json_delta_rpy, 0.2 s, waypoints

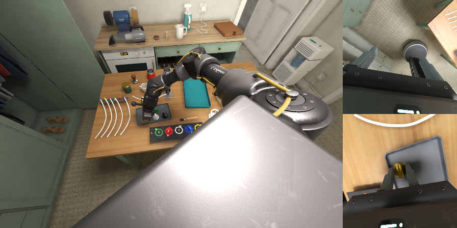R 546 -158 27, 17 30 -94, 86 -51 0, 30. L 449 447 411, 0 0 -100, 0 -100 0, 110. Base. Head -38 57. Camera 105 -43 745, 42 -34 -84, -62 -78 0

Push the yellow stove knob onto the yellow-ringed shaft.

{"right": {"position": {"x": -0.3, "y": -0.7, "z": 5.8}, "rotation": {"roll": 0.0, "pitch": 0.0, "yaw": 0.5}, "grip": 0.00}, "left": {"position": {"x": 0.0, "y": -0.4, "z": 0.3}}, "head": {"pan": 0.1, "tilt": 0.0}}
